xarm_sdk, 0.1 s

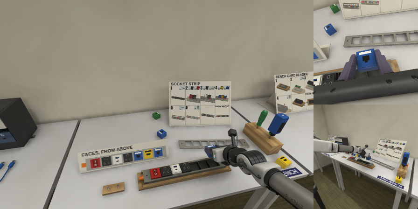R 659 -374 113, 80 1 -60, 1 -100 -1, 43. Base. Camera 258 -19 645, 83 -18 -53, -21 -98 0
arm.set_servo_cartesian([658.9, -373.6, 113.2, -179.3, -53.0, -0.3])
arm.set_gripper_position(331)
base.move(0.0, 0.0, 0.0)

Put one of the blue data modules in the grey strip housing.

arm.set_servo_cartesian([653.3, -375.5, 111.2, -179.3, -53.0, -0.3])
arm.set_gripper_position(254)
base.move(-0.2, -0.1, 0.0)
